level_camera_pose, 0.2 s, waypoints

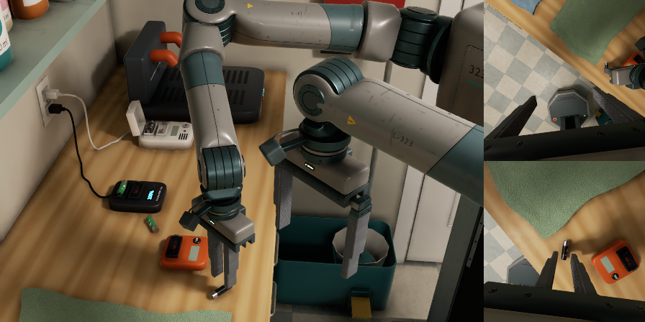R -36 821 798, 0 100 0, -66 0 75, 29. L 110 587 638, 0 100 0, -64 0 77, 128. Camera 867, 0 57 82, 100 0 0
R491705449500600500434500575029 L527647409500600500436500577128

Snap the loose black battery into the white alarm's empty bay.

R491711449
